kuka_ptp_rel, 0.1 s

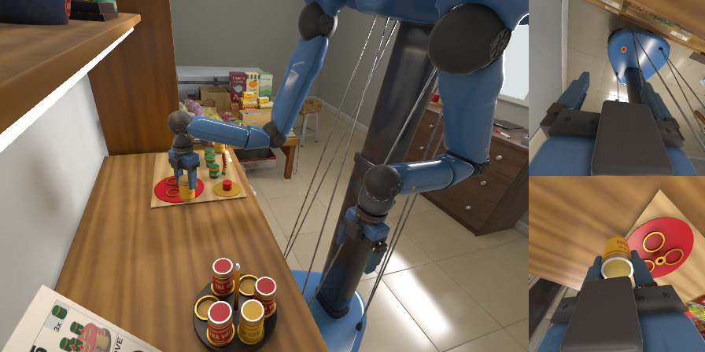R joints 10 10 97 -1 -107 -44, 486 -288 111, -1 -1 -100, 56 -83 1, 49. L joints 0 -46 143 0 -97 0, 166 216 131, 0 0 -100, 0 -100 0, 94. Torso joints 807. Base. Camera 629 516 645, -42 -74 -53, -89 45 8

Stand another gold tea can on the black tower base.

R: PTP_REL {A1 -2.95, A2 1.33, A3 -1.82, A4 0.15, A5 0.62, A6 1.68}
R: GRIP(37.5)
L: PTP_REL {A1 -0.08, A2 -0.02, A3 0.01, A4 -0.01, A5 0.01, A6 0.08}
